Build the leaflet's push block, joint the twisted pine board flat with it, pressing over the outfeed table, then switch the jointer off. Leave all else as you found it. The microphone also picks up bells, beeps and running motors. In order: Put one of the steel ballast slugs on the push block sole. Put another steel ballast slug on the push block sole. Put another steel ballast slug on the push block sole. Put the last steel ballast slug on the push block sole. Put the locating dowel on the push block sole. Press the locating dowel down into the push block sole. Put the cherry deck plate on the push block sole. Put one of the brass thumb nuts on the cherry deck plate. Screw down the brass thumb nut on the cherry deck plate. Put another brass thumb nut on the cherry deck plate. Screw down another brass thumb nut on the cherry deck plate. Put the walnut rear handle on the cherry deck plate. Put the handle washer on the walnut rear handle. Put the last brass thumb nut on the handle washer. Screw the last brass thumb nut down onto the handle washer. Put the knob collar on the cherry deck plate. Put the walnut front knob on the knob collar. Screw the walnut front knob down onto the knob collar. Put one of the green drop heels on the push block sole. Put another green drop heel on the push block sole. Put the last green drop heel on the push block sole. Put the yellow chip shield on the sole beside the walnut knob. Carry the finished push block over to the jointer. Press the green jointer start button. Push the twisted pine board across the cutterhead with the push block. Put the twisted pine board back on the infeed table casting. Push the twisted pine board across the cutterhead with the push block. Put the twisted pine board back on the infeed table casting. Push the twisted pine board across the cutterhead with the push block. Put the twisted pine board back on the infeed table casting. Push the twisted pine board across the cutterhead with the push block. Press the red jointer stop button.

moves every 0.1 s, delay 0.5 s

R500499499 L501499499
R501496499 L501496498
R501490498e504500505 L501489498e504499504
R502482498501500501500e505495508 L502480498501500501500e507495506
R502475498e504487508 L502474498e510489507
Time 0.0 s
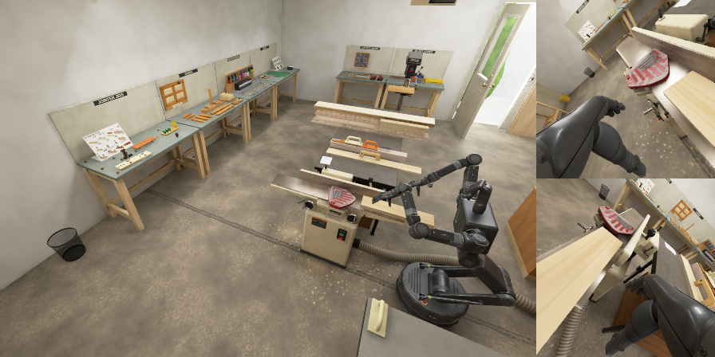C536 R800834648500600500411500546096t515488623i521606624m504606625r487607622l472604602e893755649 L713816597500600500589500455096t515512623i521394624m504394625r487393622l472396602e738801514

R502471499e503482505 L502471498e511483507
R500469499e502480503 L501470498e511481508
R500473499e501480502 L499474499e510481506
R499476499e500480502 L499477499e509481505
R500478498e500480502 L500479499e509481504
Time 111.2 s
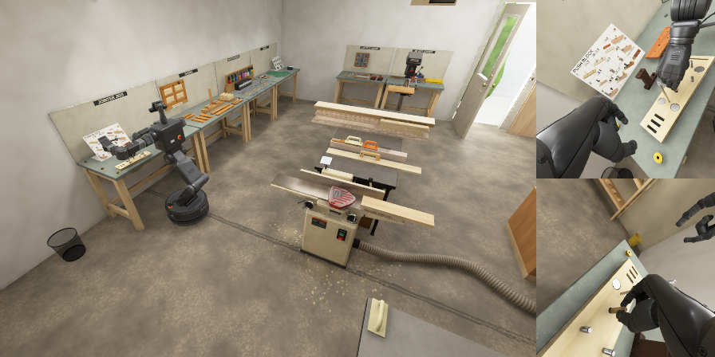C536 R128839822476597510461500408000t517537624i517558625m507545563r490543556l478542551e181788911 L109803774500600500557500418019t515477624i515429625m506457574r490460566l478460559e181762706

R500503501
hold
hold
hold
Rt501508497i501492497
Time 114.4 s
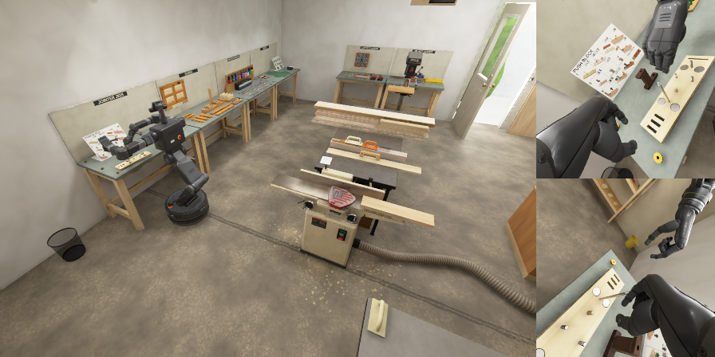C536 R128814822476597510461500408007t515531624i516562625m506544574r490540566l478539560e179768912 L109803774500600500557500418019t515477624i515429625m506457574r490460566l478460559e181762706

Rt504501500i499504501m500500502
Rt527513497i499527501m500502517r500499505l500500501
Rt546531484i502553492m498527545r498509534l500500516
Rt545548468i508567477m497578544r494551554l493522540
Rt521555458i508549476m499605509r493595532l483564536
Rt497545462i509526482r493589502l479577512
Rt487526479i505509492r499551482l487560487
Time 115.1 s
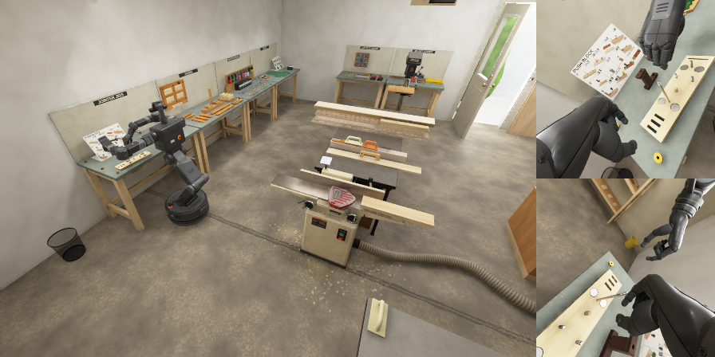C536 R128810822476597510461500408007t516531624i516563626m506544574r490540566l478539560e179765912 L109803774500600500557500418019t515477624i515429625m506457574r490460566l478460559e181762706

Rt491508495i502500501m500507493l496525485
Rt497494506i495481515m499481513r501495503l500506495
Rt495479512i491448527m499428518r502456516l502484510
Rt485466511i492421520m501400485r505414497l511441512
Rt473457502i497434508m503419456r507415460l517422482
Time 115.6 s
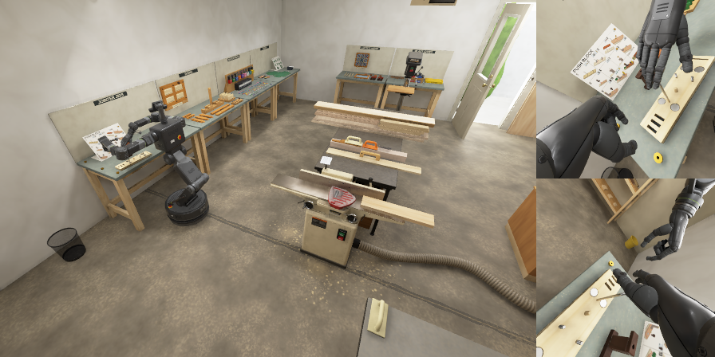C536 R128810822477597510461500408032t567593582i523637604m504644611r483624615l463595603e179765912 L109803774500600500557500418019t515477624i515429625m506457574r490460566l478460559e181762706

Rt473463495m502464454r506450447l514441460
Rt479474494l510477461
Rt490490496i500496499m501499493
Rt495495498i500495499r500500497l501500495
R500500501498499499500t498498498m500500499
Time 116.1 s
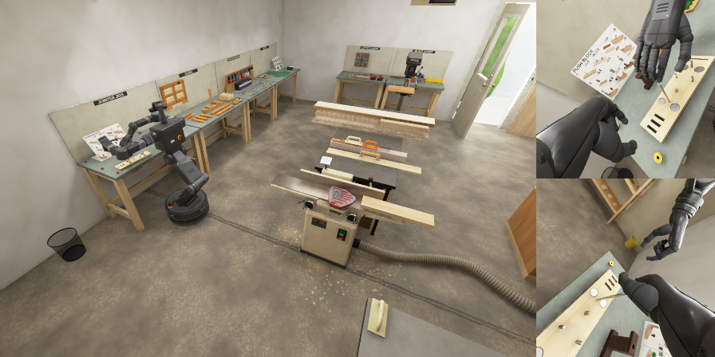C536 R128810822476597510461500408000t551584587i516591628m504580621r484590620l463597602e179765912 L109803774500600500557500418019t515477624i515429625m506457574r490460566l478460559e181762706

R500501502495499498500i500496499
R499502504491499496500
R498504505487499494500
R498506505484499492500
R498507505482498492500
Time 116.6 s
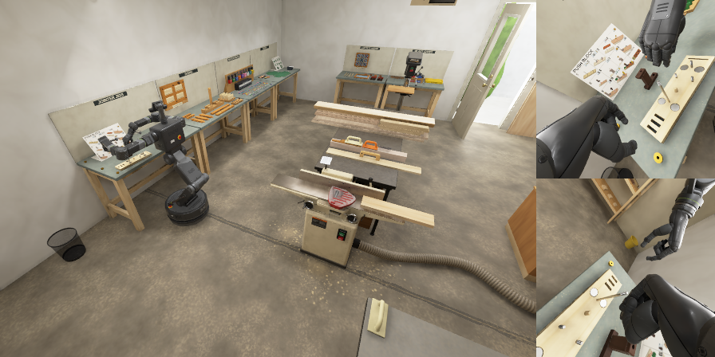C536 R128810822476597510461500408000t523546581i517552626m506544575r490540567l478538561e179765912 L109803774500600500557500418019t515477624i515429625m506457574r490460566l478460559e181762706

R499507504482498493500
R498508504483499493500
R499516503486499494500
R499529503491499496500
R501539501495499498500e507528497
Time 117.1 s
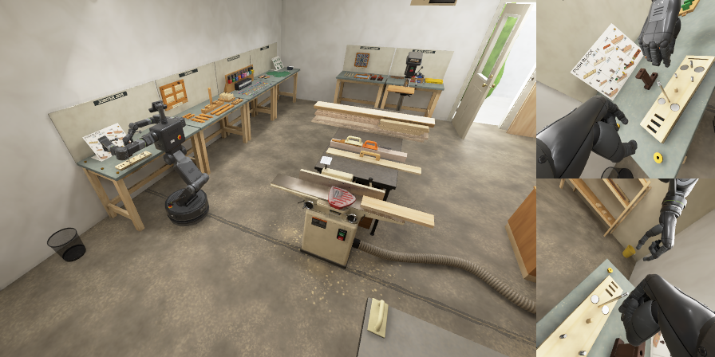C536 R127812823484598493463487408000t521545580i517548625m506544575r490540567l478538560e181774916 L109803774500600500557500418019t515477624i515429625m506457574r490460566l478460559e181762706

R501542501
R501538501
R501528501
R501517500
R501510501
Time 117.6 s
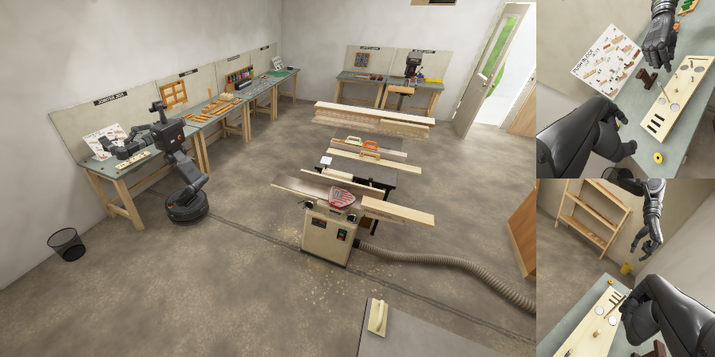C536 R127819823495594468463468413000t521545580i517548625m506544575r490540567l478538560e186792920 L109803774500600500557500418019t515477624i515429625m506457574r490460566l478460559e181762706

R501506501
R500502501
hold
hold
hold
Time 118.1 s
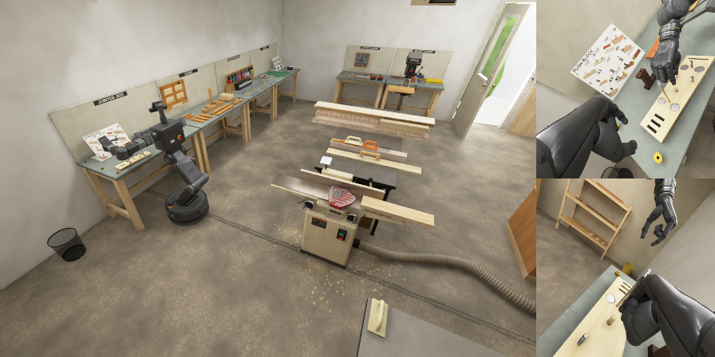C536 R127836823496594466463467413000t521545580i517548625m506544575r490540567l478538560e189801918 L109803774500600500557500418019t515477624i515429625m506457574r490460566l478460559e181762706

R501501501
R501506501
R501511501
R501512500
R501511500
R500511501
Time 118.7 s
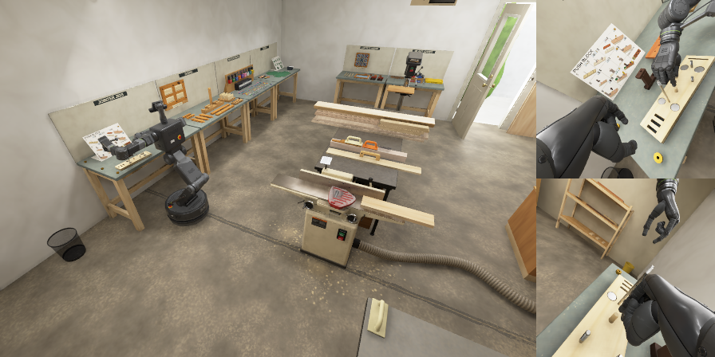C536 R127838823496594466463467413000t521545580i517548625m506544575r490540567l478538560e189802918 L109803774500600500557500418019t515477624i515429625m506457574r490460566l478460559e181762706

R501516502
R501520502
R501523502
R501524502
R501526502
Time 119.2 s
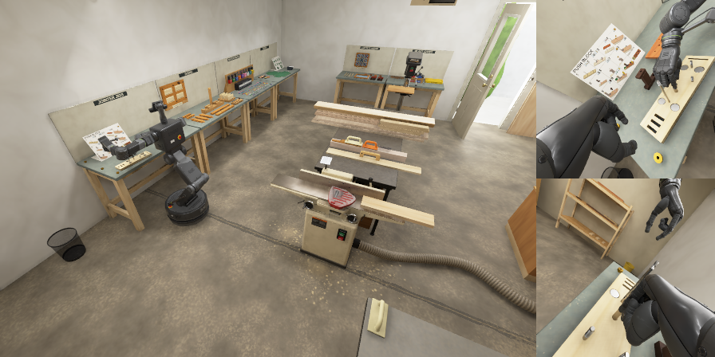C536 R127841823495594465463466414000t521545580i517548625m506544575r490540567l478538560e190805917 L110803774500600500557500418019t515477624i515429625m506457574r490460566l478460559e181762706

hold
hold
hold
R501524502
R501523502
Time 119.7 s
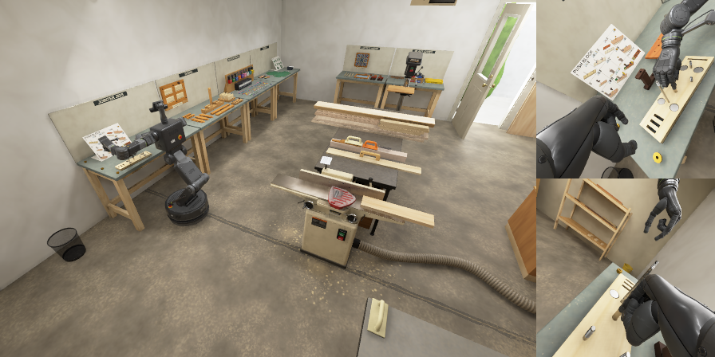C536 R127842823494593463463464414000t521545580i517548625m506544575r490540567l478538560e191806916 L110803774500600500557500418019t515477624i515429625m506457574r490460566l478460559e181762706

hold
R501522502
hold
R501521503
hold
hold
R501521502503500498500
hold
hold
hold
hold
R501522503
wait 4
R501523502i500501500
hold
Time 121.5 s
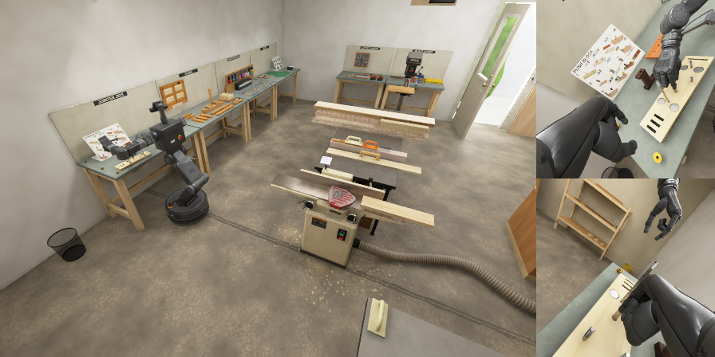C536 R127841822494593464463464414000t521545580i517548625m506544575r490540567l478538560e190806916 L110803774500600500557500418019t515477624i515429625m506457574r490460566l478460559e181762706

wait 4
R502524503i500503501
hold
R502525503i499504501
Ri499505501
Ri499505501
R501525503i499506501
hold
Ri499507502
R501521503i499508502
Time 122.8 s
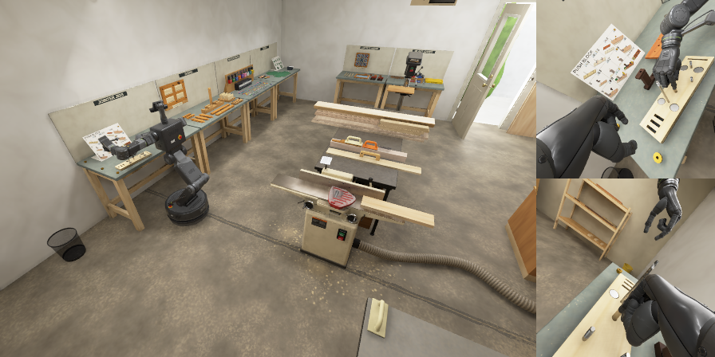C536 R126842822494593464463464414000t521544580i517547624m506544575r490540567l478538560e190806916 L110803774500600500557500418019t515477624i515429625m506457574r490460566l478460559e181762706

R501515503
R501504502i499508502
R501490501
R501481501i499506501
R501477501i499502500
R504482508500501500500i500497499
R510488517501504499500i501497499e505489519
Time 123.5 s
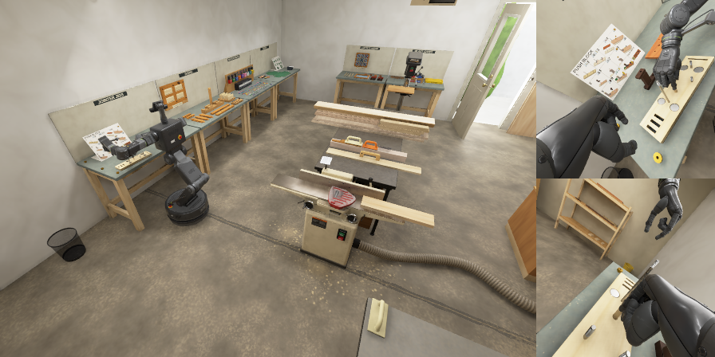C536 R127842823495593465463465414000t521544580i517550625m506544575r490540567l478538560e190806916 L110803774500600500557500418019t515477624i515429625m506457574r490460566l478460559e181762706

R517492530502507499500e513488532
R523492542503509499500e522487542
R528492549503511498500e529487546
R528491550503511498500
R528491549503511498500i499502501
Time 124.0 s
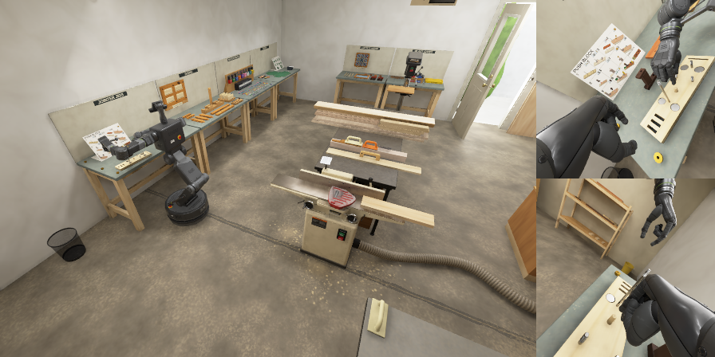C536 R127835823496594466462467413000t521544580i517549625m506544575r490540567l478538560e189802918 L109803774500600500557500418019t515477624i515429625m506457574r490460566l478460559e181762706

R528490549504511498500
R528490550504511498500
R528491551504511498500
R529491551504511498500
R529491552504512497500e550481528
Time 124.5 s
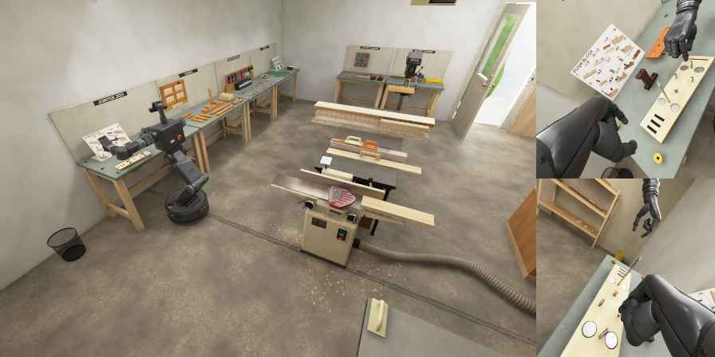C536 R140830846492596472446473420000t521544580i518546624m506544575r490540567l478538560e202796939 L109803774500600500557500418019t515477624i515429625m506457574r490460566l478460559e181762706

R529491552503512498500
R528491552503511498500
R528491550503511498500
R527491549504511497500
R527491550503511496500
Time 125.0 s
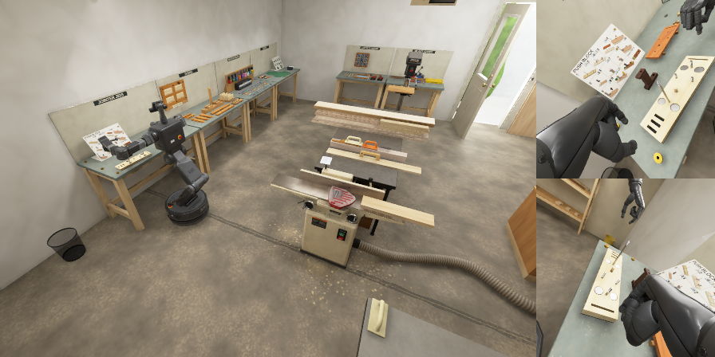C536 R154826871490598480431479431000t521544580i517548625m506544575r490540567l478538560e224790956 L109803774500600500557500418019t515477624i515429625m506457574r490460566l478460559e181762706

R527491551502511496500
R527491552502512496500
R528491552502512496500
R527491551502511496500
R527491552502511496500
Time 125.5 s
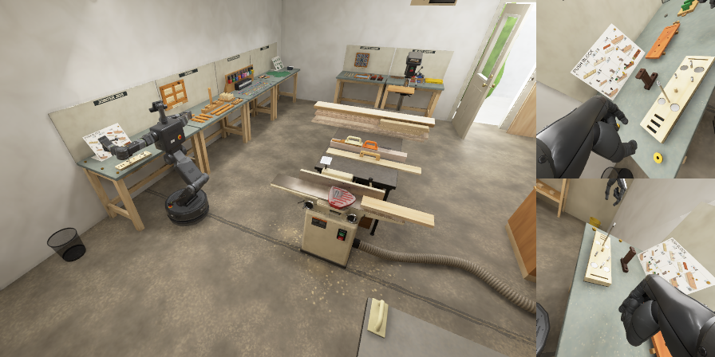C536 R168822894490599487418484444000t521544580i517548625m506544575r490540567l478538560e252781964 L110803774500600500557500418019t515477624i515429625m506457574r490460566l478460559e182762706

R527491552503512496500
R527492551503512496500
R526492551502512497500
R526491551502511497500
R526491550502511496500e523495487
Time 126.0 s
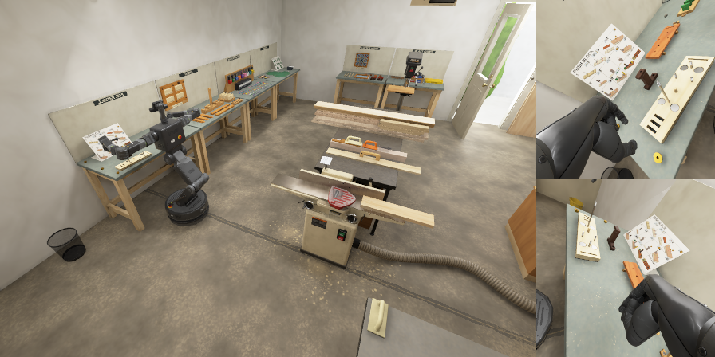C536 R184817922495600492407492463000t521544580i517548625m506544575r490540567l478538560e279773962 L110803774500600500557500418019t515477624i515429625m506457574r490460566l478460559e182762706

R526491551502511496500e519498488
R523492546502511497500
R519494537502509497500
R512496524501506498500
R505498511
